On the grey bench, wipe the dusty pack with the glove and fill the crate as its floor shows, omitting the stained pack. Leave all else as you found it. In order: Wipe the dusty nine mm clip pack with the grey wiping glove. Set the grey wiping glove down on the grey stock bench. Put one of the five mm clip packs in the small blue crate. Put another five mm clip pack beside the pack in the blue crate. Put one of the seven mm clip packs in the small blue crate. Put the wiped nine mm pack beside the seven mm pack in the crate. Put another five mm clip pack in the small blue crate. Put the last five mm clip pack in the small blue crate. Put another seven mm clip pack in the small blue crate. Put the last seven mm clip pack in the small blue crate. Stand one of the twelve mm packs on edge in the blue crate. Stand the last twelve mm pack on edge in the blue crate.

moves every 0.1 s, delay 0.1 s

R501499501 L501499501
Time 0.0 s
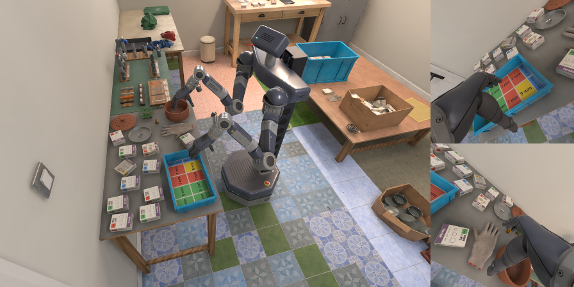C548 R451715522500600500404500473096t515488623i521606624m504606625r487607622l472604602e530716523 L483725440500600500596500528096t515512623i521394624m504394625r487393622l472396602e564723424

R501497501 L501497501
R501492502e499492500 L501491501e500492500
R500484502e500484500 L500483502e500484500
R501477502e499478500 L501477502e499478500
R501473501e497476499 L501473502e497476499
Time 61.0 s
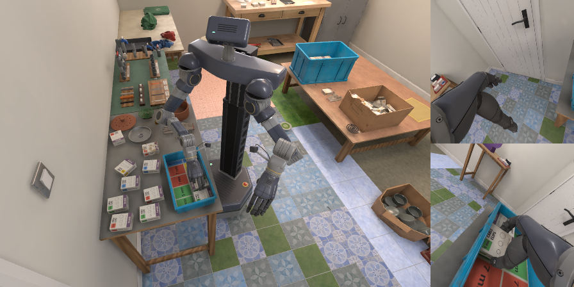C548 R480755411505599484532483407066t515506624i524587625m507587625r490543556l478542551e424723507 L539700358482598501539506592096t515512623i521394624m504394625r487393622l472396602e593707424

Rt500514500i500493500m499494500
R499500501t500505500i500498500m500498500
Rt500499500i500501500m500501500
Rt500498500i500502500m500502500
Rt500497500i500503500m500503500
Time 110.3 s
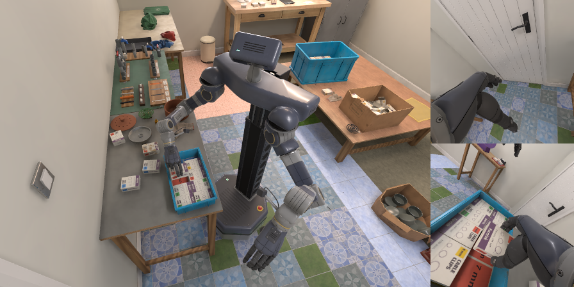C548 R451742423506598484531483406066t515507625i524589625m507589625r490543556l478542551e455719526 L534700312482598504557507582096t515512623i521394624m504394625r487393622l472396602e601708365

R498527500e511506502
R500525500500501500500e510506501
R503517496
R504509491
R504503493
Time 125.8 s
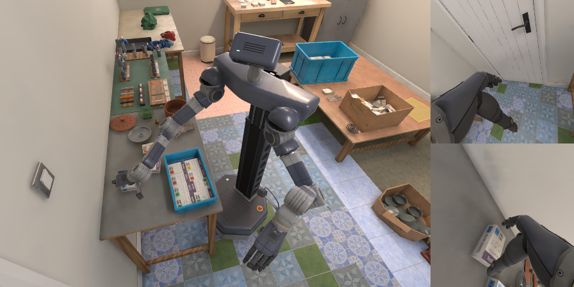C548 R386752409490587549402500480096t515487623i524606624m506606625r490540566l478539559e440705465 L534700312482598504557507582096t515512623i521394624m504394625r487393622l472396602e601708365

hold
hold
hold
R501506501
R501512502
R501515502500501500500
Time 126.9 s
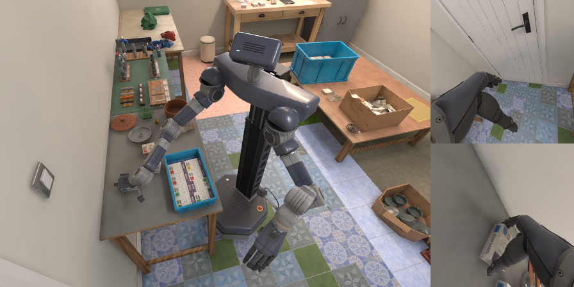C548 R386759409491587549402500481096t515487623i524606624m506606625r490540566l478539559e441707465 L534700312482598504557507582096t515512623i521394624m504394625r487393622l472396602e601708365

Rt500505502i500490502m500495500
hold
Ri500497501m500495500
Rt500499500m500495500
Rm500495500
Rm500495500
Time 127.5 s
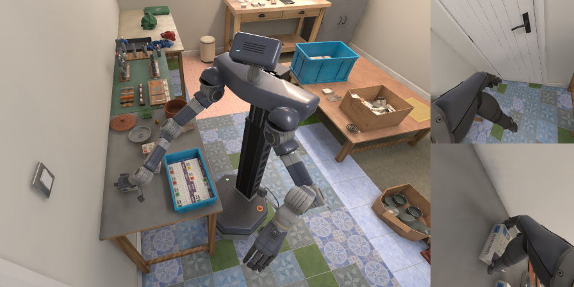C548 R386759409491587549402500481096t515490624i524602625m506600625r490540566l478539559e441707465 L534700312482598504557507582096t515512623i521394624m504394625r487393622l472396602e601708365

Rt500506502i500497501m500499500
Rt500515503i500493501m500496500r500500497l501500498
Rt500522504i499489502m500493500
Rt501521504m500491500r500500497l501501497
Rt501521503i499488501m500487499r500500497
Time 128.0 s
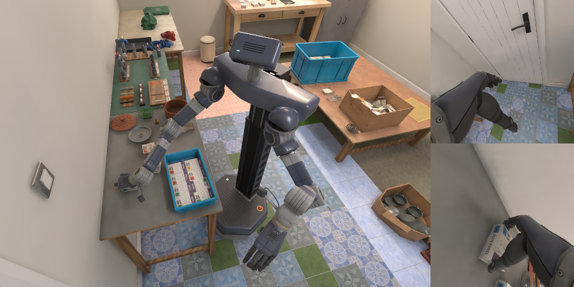C548 R386759409491587549402500481090t515493624i523599626m506598625r490540563l479539557e441707465 L534700312482598504557507582096t515512623i521394624m504394625r487393622l472396602e601708365

Rm500487500r500500497l501500498
Rt501521503r500500497l500500498
Rr500500497l500500498
hold
R500496501r500501497l500501498
R500489501
R500480502
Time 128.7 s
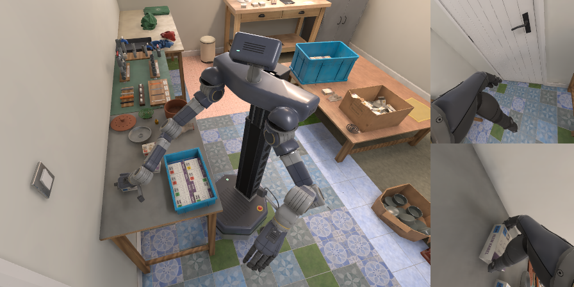C548 R386758409491587549402500481089t515493624i523597625m506597625r490541558l479540553e441707465 L534700312482598504557506582096t515512623i521394624m504394625r487393622l472396602e601708365

R500471502t500521503r499501499l500501498e492489502
R500464502
R500460501
R501463501t499521503i500490502r500501499
R500471501
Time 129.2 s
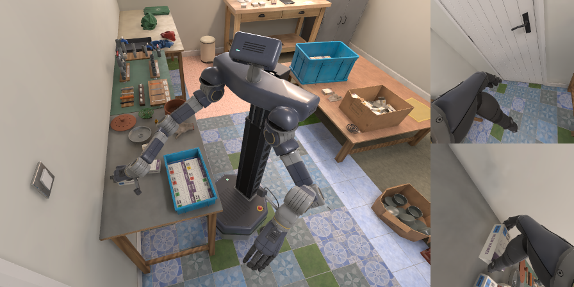C548 R386741409490587549402500481089t515493624i523597625m506597625r490542557l478542551e437702466 L534700312482598504557507582096t515512623i521394624m504394625r487393622l472396602e601708365

R500482502
R500492502
hold
hold
hold
B499502496
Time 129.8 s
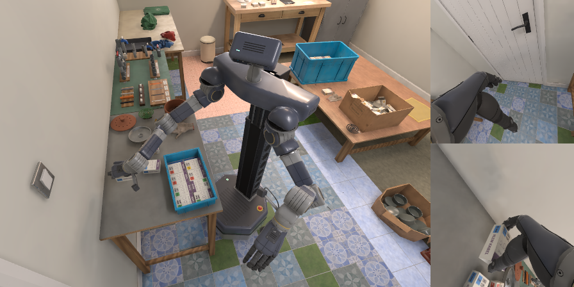C548 R386734409491587549402500481089t515493624i524597626m506597625r490542556l478542551e436699466 L534700312482598504557506582096t515512623i521394624m504394625r487393622l472396602e601708365

R501499501 B495509485
B489519468
B483528453
B480535442
B478540435
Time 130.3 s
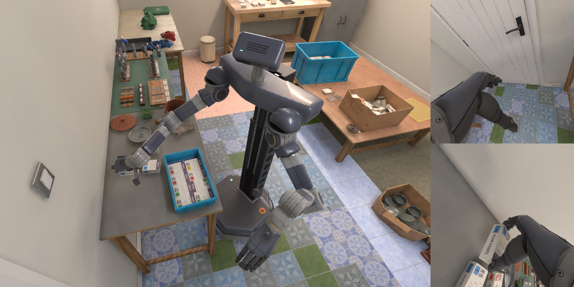C548 R389735421495587549401500490089t515493624i524597626m506597625r490542556l478542551e444699473 L528700312483598506564506577096t515512623i521394624m504394625r487393622l472396602e600708359

B478542432
B478540434
B481536440
Rt500520503r500501500 B484529450
B488521464
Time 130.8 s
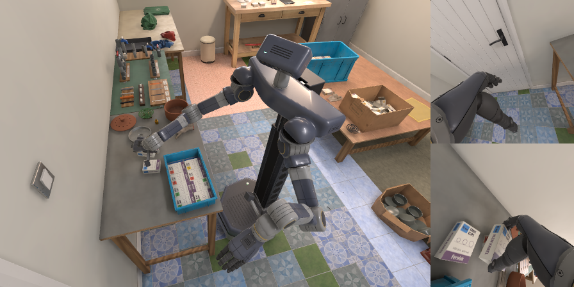C548 R406734451507587549401500514089t515493624i524597626m506597625r490542556l478542551e471699488 L514700311485598510581506559096t515512623i521394624m504394625r487393622l472396602e594707340

B493511481
hold
hold
hold
hold
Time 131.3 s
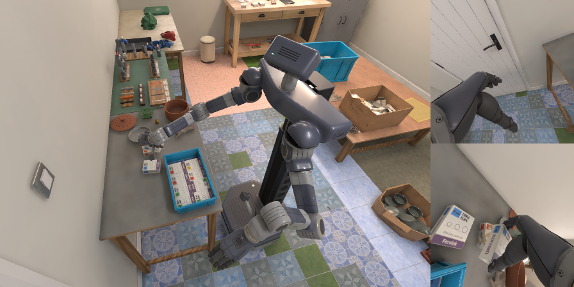C548 R411735459510587548402500521089t515493624i524597626m506597625r490543556l478542551e479699492 L509700312486598511585506553096t515512623i521394624m504394625r487393622l472396602e591707335

hold
hold
hold
hold
hold
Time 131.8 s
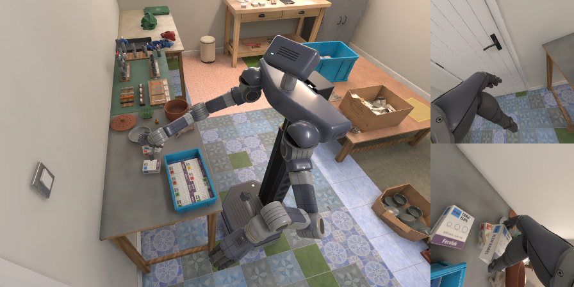C548 R411734459510587549402500521089t515493624i524597626m506597625r490543556l478542551e479699492 L509700312485598511584507553096t515512623i521394624m504394625r487393622l472396602e591708335

hold
R503494501496499500500
R505490500492498499500
R509488498488497499500
R514488496485496499500
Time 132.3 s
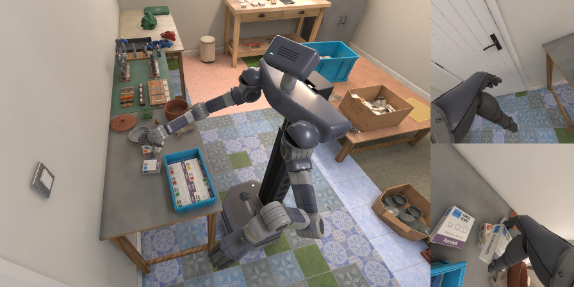C548 R412733459510589543402502519089t515493624i524597626m506597625r490543556l478542551e479700494 L509700312485598511585506553096t515512623i521394624m504394625r487393622l472396602e591708335

R518490494483496498500
R521492492482496498500
R523495491482496498500
R524497490482495498500
R525498489482495499500
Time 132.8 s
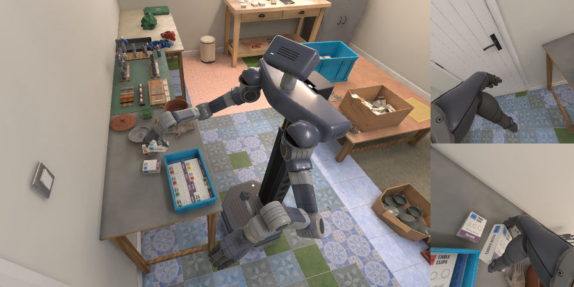C548 R421728453510599514401508510089t515493624i524597626m506597625r490543556l478542551e484708502 L509700312485598511585506553096t515512623i521394624m504394625r487393622l472396602e591708335

R526498489482496499500e518520510
R527499489482496498500t501519503m499488500e520520509
R526500488481495498500e523521507
R526500488481495498500
R526500488482495498500
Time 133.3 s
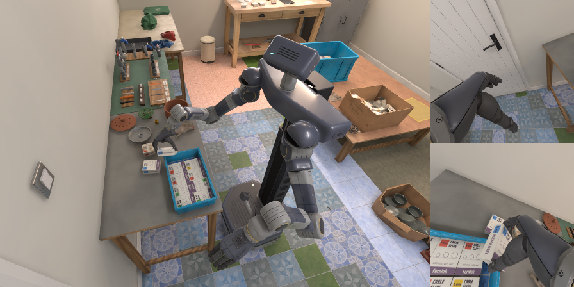C548 R435728445512597481401511498089t515493624i524597626m506597625r490543556l478542551e496720507 L509700312485598511585506553096t515512623i521394624m504394625r487393622l472396602e591707335

R526501488482495498500
R526502489482495498500
R525503489482495498500
R523504490482496498500
R520506491483496498500
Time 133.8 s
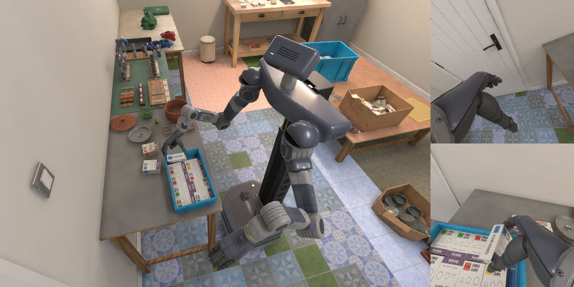C548 R449729436517585450402511484089t515493624i524597626m506597625r490543556l478542551e513731507 L509700312485598511585506553096t515512623i521394624m504394625r487393622l472396602e591707335

R519508492483495498500
R516510493483495499500
R514512495483496499500
R511514496484496498500
R508515498486497498500
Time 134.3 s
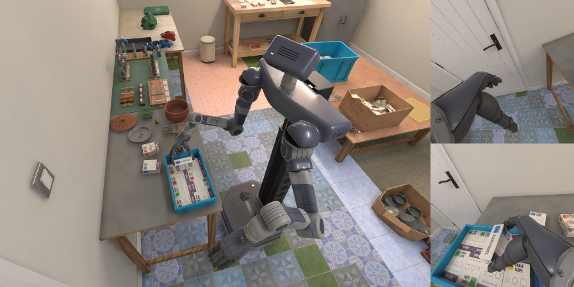C548 R459733430524565427404506474089t515493624i524597626m506597625r490543556l478542551e534738502 L509700312485598511585506553096t515512623i521394624m504394625r487393622l472396602e591707335

R505514500489498499500t499519503
R502512500492498500500
R501506501495499500500
hold
hold
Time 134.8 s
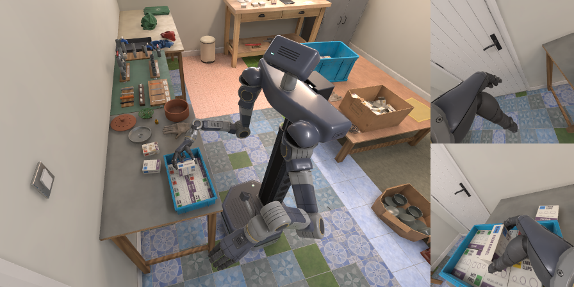C548 R461739429528550418405502469089t514492624i524597626m506597625r490543556l478542551e543739498 L509700312485598511585506553096t515512623i521394624m504394625r487393622l472396602e591707335

hold
R501504501
R501508501
R501509501500499499500t502519503i500490501
R501508501
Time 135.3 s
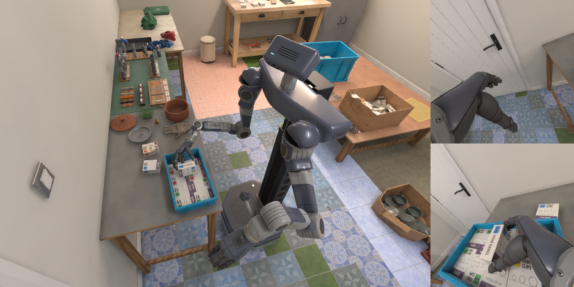C548 R461741429528549418405502469089t514492624i524597626m506597625r490543556l478542551e544739498 L509700312485598511585507553096t515512623i521394624m504394625r487393622l472396602e591707335

R501505502
hold
R501500501
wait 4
R500500502
hold
hold
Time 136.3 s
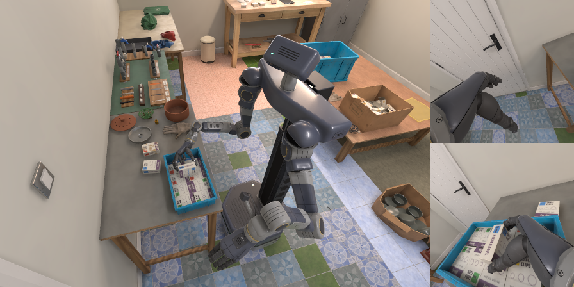C548 R461743429529549418405502468089t515492624i524596626m506596625r490543556l478542551e544739498 L509700312485598511585507553096t515512623i521394624m504394625r487393622l472396602e591707335

hold
R501501501t501510502i500495501m500494500
Rt499500500i500500501m500499500
Rt500499500i500502500m500502500
Rt500498499i500502500m500503500
Rt500498499i499502500m500504500
R500499501i499506499m500507500r500499502l500499501
R500493503t500499500i499505499r500500504l501498505
R499485505i500504499m500504500r500499504l500499504
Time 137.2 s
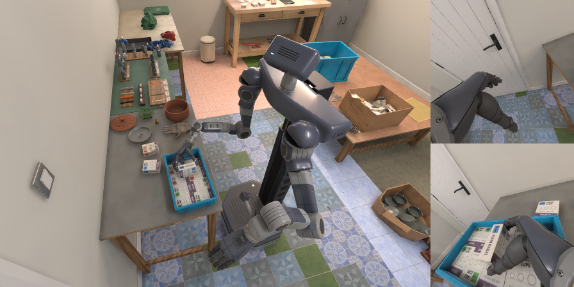C548 R461744429529549418405503468096t515488623i524603625m506602625r490543556l478541551e544739498 L509700312485598511585506553096t515512623i521394624m504394625r487393622l472396602e591708335

R498477508i500501500r500497504l501498504
R498473509r500498504l500499504
R498475508r500499505l501499504
R498480507500500500500
R499489504
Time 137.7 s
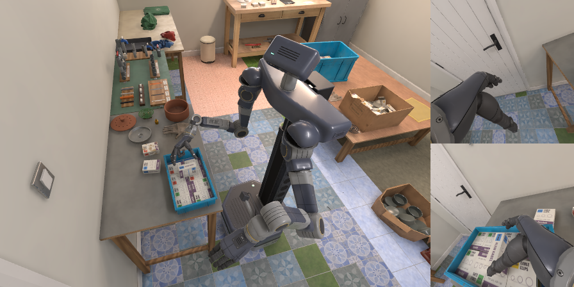C548 R460733432529550418405503468096t515487623i524606624m506606626r490540564l479539558e539739500 L509700312485598511585507553096t515512623i521394624m504394625r487393622l472396602e591707335

Rr500500501l500500501
hold
hold
R501499501501497502500t500508502i500489501m500492500
R501499500502494505500t500512501i500485501m500488499
R500499499503490508500t500511501i500487500m500489500
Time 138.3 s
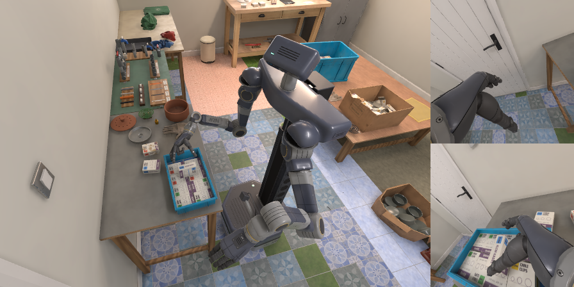C548 R460730433530550419406502467096t515489623i524603625m506604626r490540566l479539560e537739501 L509700312485598511585507553096t515512623i521394624m504394625r487393622l472396602e591707335

R500499498504487509500t500511500i500489500m500488500e480495512
R501498498505486510500t500511500i500488500m500488500
R501498498505486511500t500512500i500495500m500488500
R502498497505485511500t500510500i500495500m500495500
R501498497505485511500t500503500i500497500m500495500
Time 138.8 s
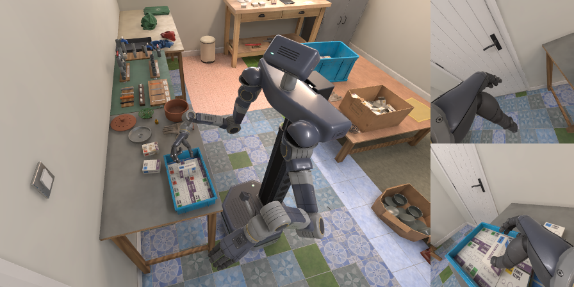C548 R460730432538563432417490445059t515509625i524582625m506584625r490540566l479539560e527736506 L509700312485598511585507553096t515512623i521394624m504394625r487393622l472396602e591707335

R501498497504485511500t500503500
R502498497504485511500
R502499497505485511500t500509499i500496500m500495499r500500498l500501498
R501499497505486511500t500502500i500499500m500499500r499500500l500501500
R502498497505485511500t500499500m500501500r500500501
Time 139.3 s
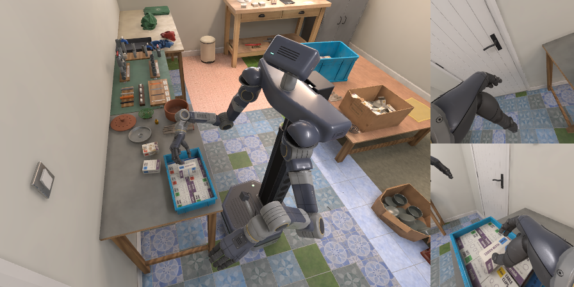C548 R461730431540577450439481423047t515516624i524578625m506578625r490540566l479539559e515732509 L509700312485598511585507553096t515512623i521394624m504394625r487393622l472396602e591707335

R502498497505485511500i500502500r500500501
R502498497504485511500i500501500
R502499497504485511500
R503499497505485511500
R503498497505486511500e482487501
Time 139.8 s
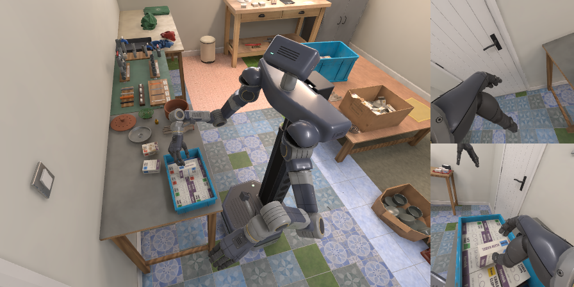C548 R461730429535588469468480407049t515515624i524579625m506579625r490540566l478540560e505726509 L509700312485598511585507553096t515512623i521394624m504394625r487393622l472396602e591707335

R503498498505486511500
R502499498505485511500
R503499497504485511500
R503499497504486511500
R503501498505486511500
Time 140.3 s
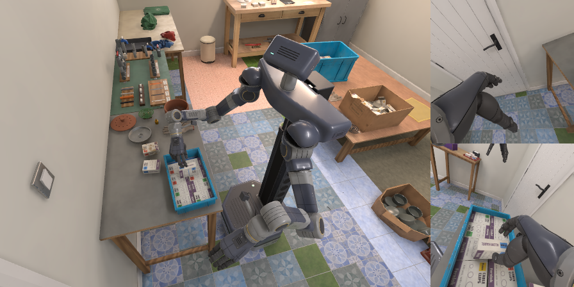C548 R461729428522597486499486401049t515515624i524579625m506579625r490540566l478540560e496719509 L509700312485598511585507553096t515512623i521394624m504394625r487393622l472396602e591707335

R503502498505486511500
R503503498504487510500
R503504499504488508500
R502506500503491506500
R502508500502494505500
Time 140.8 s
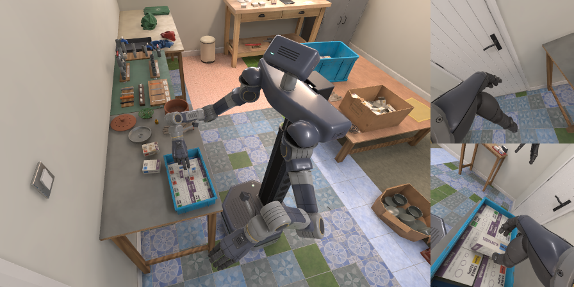C548 R462731427505600498526497403049t515515624i524579625m506579625r490540566l478540560e491715507 L509700312485598511585507553096t515512623i521394624m504394625r487393622l472396602e591707335

R502506500501497503500
hold
hold
hold
R502506501499498500500t500505500i500495500m500495500
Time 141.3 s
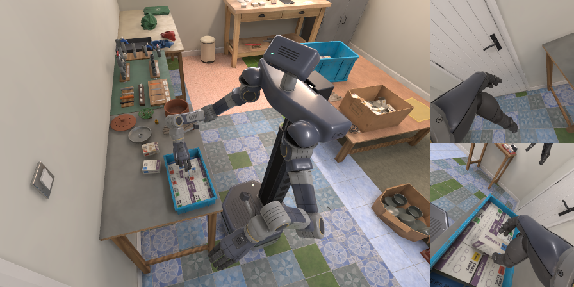C548 R462734426500600501531501405049t515515624i524579625m506579625r490540566l478540560e491715506 L509700312485598511585507553096t515512623i521394624m504394625r487393622l472396602e591707335

R503511500499497500500
R502512500t500505500i500495500m500495500
R501509500500499500500t500504500i500495500m500495500
R501505501t500504500i500495500m500496500
Rt500504500i500495500m500496500
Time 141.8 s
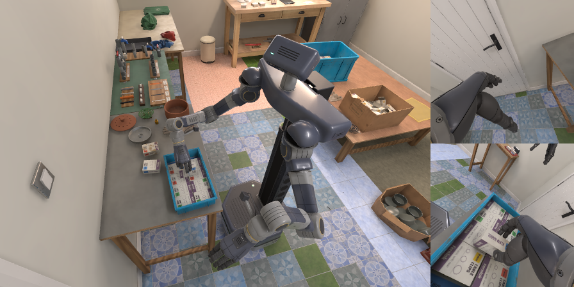C548 R463739426500600500534500406036t515521624i524571625m506572625r490540566l478540560e492716506 L509700312485598511585507553096t515512623i521394624m504394625r487393622l472396602e591707335

Rt500504500i500495500m500496500
Rt500499500i500499500m500496500
Rt500502500i500498500m500499500
Rt501509498i500496499m500498499r500500499l501500499
Rt501517496i499493498m500496498r500500497l500500497
Rt501519495i499491497m500493497l501500497
Rr500500497
